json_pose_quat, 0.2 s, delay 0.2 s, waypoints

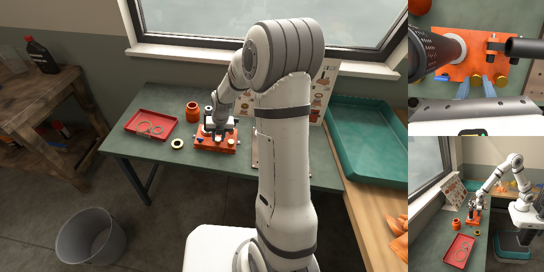R 535 133 58, 3 1 -100, 6 -100 0, 29. Base. Camera 1 156 684, 65 5 -75, 8 -100 0
{"arm": {"position": [0.535, 0.133, 0.058], "rotation": [0.003, -0.999, -0.029, -0.016], "gripper": 0.029}, "base": [0.000, 0.000, 0.000]}

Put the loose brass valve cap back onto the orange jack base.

{"arm": {"position": [0.535, 0.133, 0.057], "rotation": [0.002, -1.000, -0.029, -0.006], "gripper": 0.017}}
